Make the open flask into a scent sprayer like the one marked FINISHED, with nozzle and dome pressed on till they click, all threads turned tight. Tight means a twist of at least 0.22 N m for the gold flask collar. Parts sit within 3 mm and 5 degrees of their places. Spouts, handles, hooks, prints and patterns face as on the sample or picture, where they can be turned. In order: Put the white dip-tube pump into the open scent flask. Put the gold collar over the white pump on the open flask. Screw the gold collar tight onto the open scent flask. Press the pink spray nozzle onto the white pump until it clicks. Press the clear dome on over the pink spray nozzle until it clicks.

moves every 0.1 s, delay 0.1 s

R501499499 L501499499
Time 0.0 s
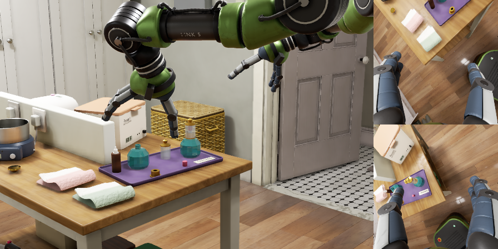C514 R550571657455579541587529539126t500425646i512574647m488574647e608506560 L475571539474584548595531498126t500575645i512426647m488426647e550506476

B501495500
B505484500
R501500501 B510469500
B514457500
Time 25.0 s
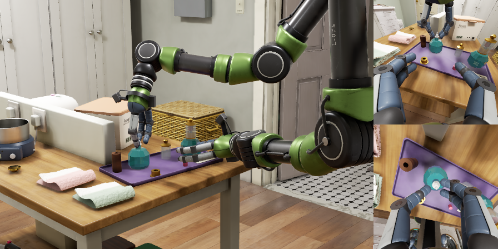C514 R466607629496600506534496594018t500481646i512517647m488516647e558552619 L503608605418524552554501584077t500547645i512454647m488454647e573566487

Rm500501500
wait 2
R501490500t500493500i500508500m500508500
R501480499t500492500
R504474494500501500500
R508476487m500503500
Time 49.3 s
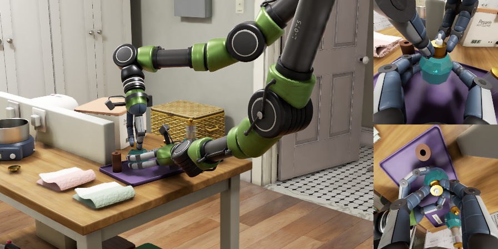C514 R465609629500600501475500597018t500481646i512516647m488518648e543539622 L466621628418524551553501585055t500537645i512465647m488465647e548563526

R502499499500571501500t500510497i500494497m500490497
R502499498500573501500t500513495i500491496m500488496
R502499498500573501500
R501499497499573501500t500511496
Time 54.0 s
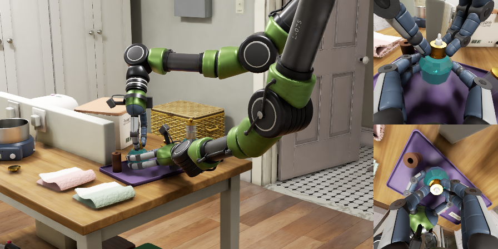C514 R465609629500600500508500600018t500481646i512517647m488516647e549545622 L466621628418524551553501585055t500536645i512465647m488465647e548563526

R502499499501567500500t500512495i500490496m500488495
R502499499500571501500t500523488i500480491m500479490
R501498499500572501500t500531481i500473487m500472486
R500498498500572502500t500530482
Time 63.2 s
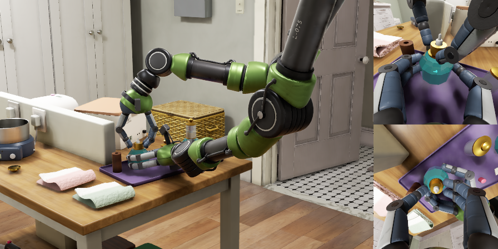C514 R465609629500600500598500518029t500476645i512522646m488522646e567558613 L466621628418524552553501585055t500537645i512465647m488465646e548563526

R501484500 Lt500501500i500498500m500498500
R501484499 L502499498t500502500i500497500m500497500
R501488499 L509497494t500503500i500496500m500496500
L517494489t500508500i500492500m500492500
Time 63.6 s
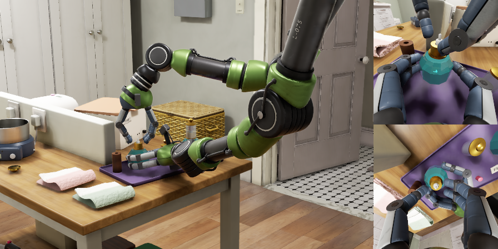C514 R465605629500600500598500518030t500476645i512523646m488523646e567558613 L466621628418524552553501585059t500539645i512463647m488463646e548563526

L525492485t500509500i500491500m500491500
L527490481t500506500
L520488476
L509486471
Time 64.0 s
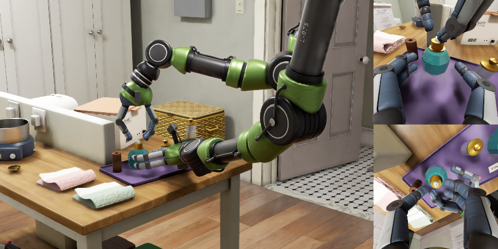C514 R465604629500600500598500518030t500476645i512523646m488523646e567558613 L473619624418524551553501585076t500548645i512455647m488455647e554566518

L496484465
L487482460
L482480457
L480480456
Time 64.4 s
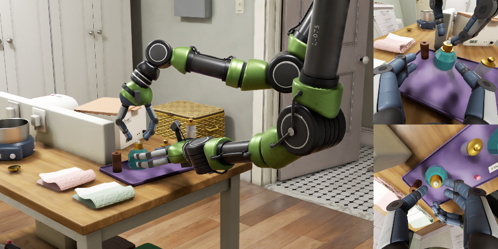C514 R465604629500600500598500518030t500476645i512523646m488523646e566558613 L473614614418524552553500585077t500548645i512454647m488453646e560567509

L480482459
L482484463
L486486471
L490489478
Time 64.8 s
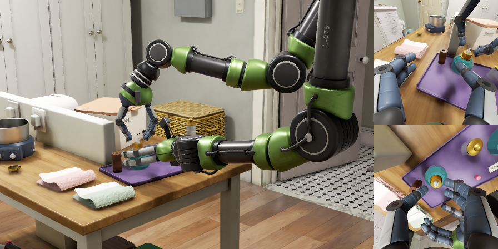C514 R465604628500600500598500518030t500476645i512523646m488523646e566558613 L466608600418524552553500585077t500548645i512454647m488453646e565568503

L494493487
hold
hold
L501499499
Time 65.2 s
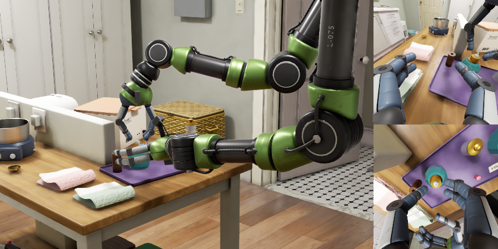C514 R465604628500600500598500518030t500476645i512523646m488523646e566558613 L464605595418524552553500585077t500548645i512454647m488453646e567568502

hold
hold
R506492500500497499500
R513485500500492499500t500508498i500494499m500494499
R528482500501485499500t500503500i500498500m500498500
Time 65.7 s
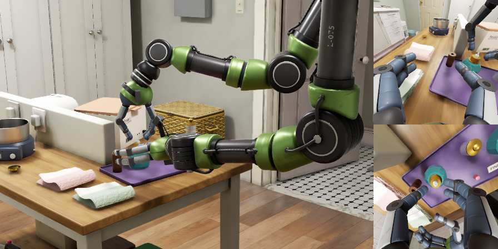C514 R466603628500600500598500519029t500476645i512523646m488523646e567558613 L464605594418524552553500585077t500548645i512454647m488453646e567568501

R543487500501477499500t500507498i500494499m500494499
R555498500501470498500t500518493i500486496m500486496
R559508500501465497500t500502500i500498500m500498500
R556520501501464497500t500493503i500504502m500504502
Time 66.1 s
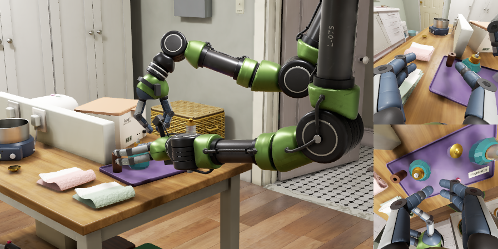C514 R479599629501600502590498544005t500490641i512513644m488513644e574561613 L464605594418524552553500585077t500548645i512454647m488453646e567568501

R549530500501465497500
R538535500500470498500
R526536499500476499500
R516531500500484499500
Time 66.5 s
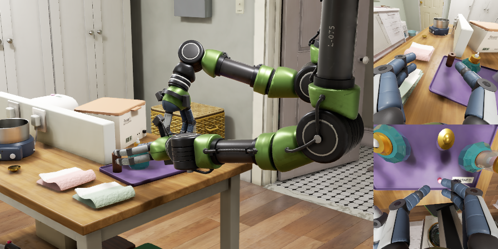C514 R495609629503600504567495574022t500480645i512519647m488519647e585565612 L464605594418524552553501585077t500548645i512454647m488453646e567568502

R508524500500490499500
R504514500
R502507500500497500500
hold
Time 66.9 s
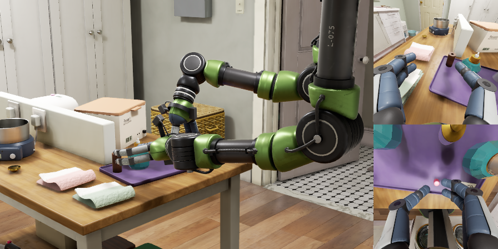C514 R497617629504600504558495582022t500480645i512519647m488519647e587565612 L464605594418524551553501585077t500548645i512454647m488453646e567568502

hold
hold
R500499499
hold
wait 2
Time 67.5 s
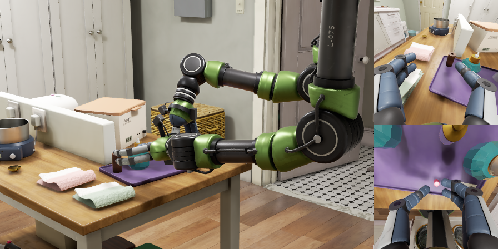C514 R497617629503600504557495582022t500480645i512519647m488519647e587565612 L464605594418524551553501585077t500548645i512454647m488453646e567568502

R501503500
R501507500
R501511499
R501513499500501501500t500502500i500498500m500498500
R501512499t500503499i500497499m500497499
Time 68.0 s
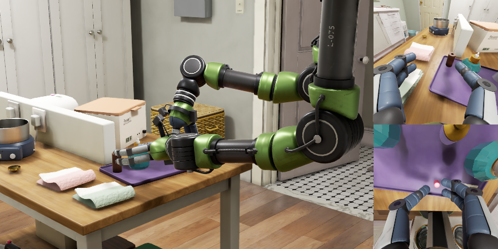C514 R497619629503600504557495582022t500480645i512519647m488519647e587565612 L464605594418524551553501585077t500548645i512454647m488453646e567568502

R501510499t500502500i500498500m500498500
R501507500500500500500t500504499i500497499m500497499
Rt500499500i500501500m500501500
Rt500499500i500500501m500500501
